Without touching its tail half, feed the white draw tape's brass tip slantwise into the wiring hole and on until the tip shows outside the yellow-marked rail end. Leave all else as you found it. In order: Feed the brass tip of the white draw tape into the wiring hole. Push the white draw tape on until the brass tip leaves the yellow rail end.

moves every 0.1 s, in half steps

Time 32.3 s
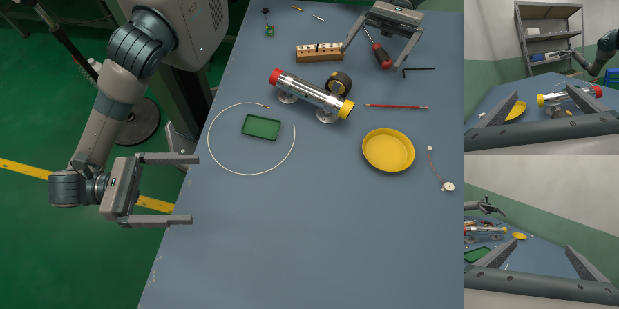C564 R466633293600507499500482402128e358692333 L571648381441507420419502559128e572677503

R499498503 L499498503
B495500500
B482501500
B466502500
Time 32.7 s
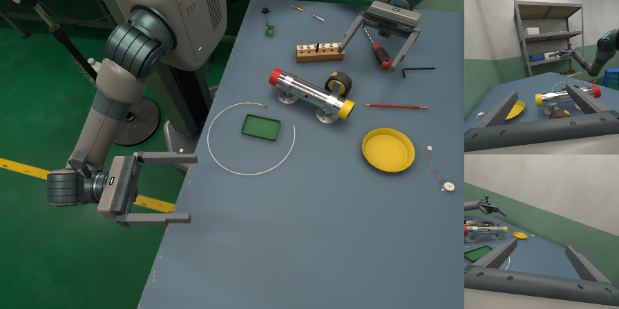C564 R463634295600508499500482402128e355692334 L568648383441507420420502559128e570677504

B453502500
B447502500
B450502500
B461502500
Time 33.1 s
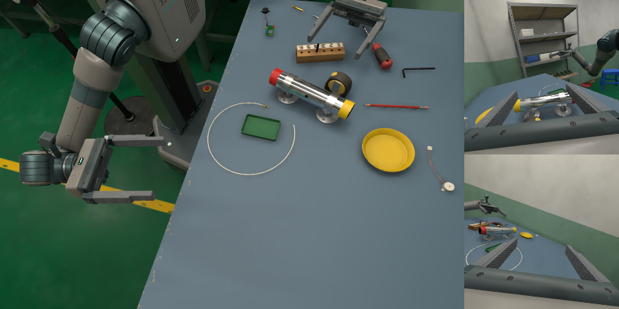C564 R443633307600507499500482402128e338692345 L549647394441507419419503559128e553677515

B477501501
hold
hold
hold
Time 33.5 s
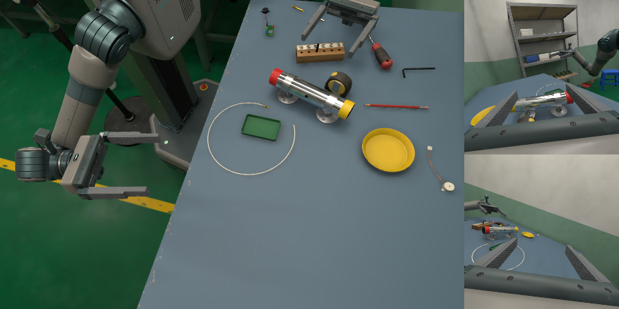C564 R442633308600507499500482402128e333692347 L547648396441507419419502559128e548677518

hold
L493494504
hold
hold
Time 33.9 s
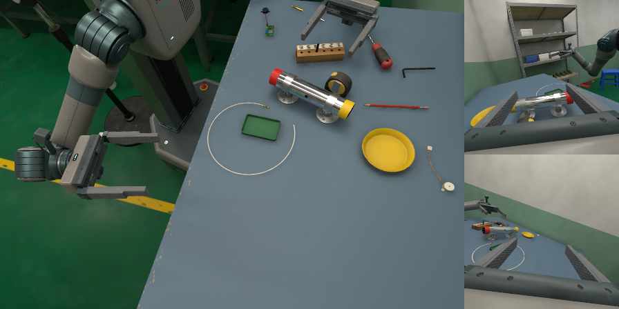C564 R441633308600507499500482402128e333692348 L547648396441507419419502559128e548677518

hold
R543506507500500500460
R590514512499500503460
R632520518499500503460
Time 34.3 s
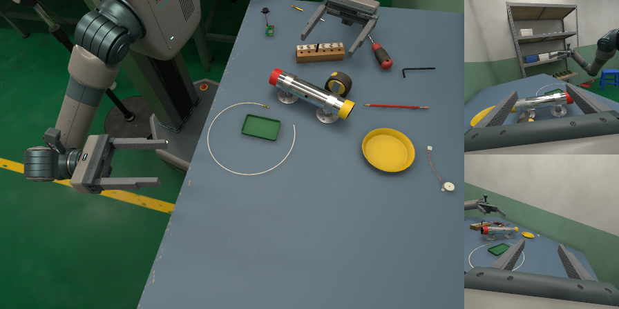C564 R449634309600508499501482402082e334691345 L547648396441507419419502559128e548677518

R650524523499500506460
R653524528500500507460 L499498503
R655526534499500510478
R655526539499500513500
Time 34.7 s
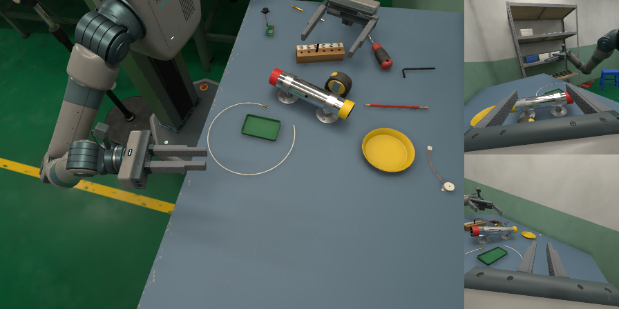C564 R472639312599512499502482402026e340685331 L547648396441507419419502559128e548677518

R651526544500500514500
R635524545499500517500e585410379
R614522545499502517500e575390385
R598518543498502518500e570372391
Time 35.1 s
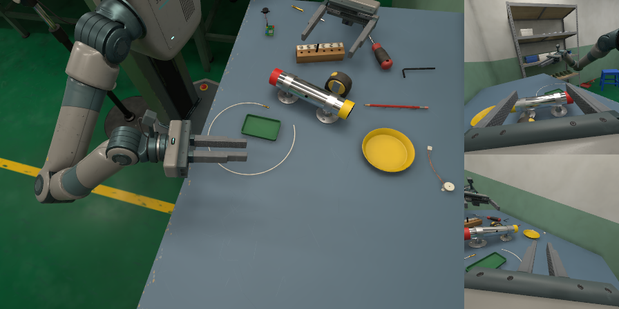C564 R493643318598520500503483402026e353673313 L547648396441507419419502559128e548677518

R578518542499500520500e567374405
R560514537499500520500e565388424
R545514532499500520500e565414443
R536512529499502520500e572448457
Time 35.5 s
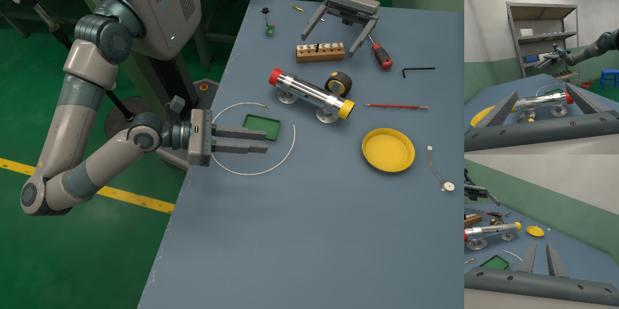C564 R504645324595530499505483402026e363656300 L547648396441507419419502559128e548677518

R534510530500502519500e587484469
R535510532500500519500
R535512539501500523500
R530516549499498532500
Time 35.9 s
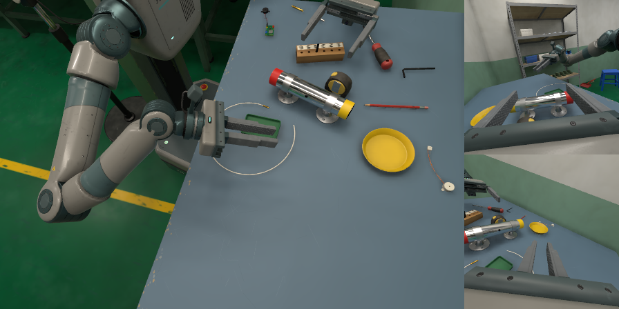C564 R509648328591540499506484401026e376655296 L547648396441507419419502559128e548677518

R526516557499498539500
R521518565498498544500
R511520574499500553500
R497524586499500563500
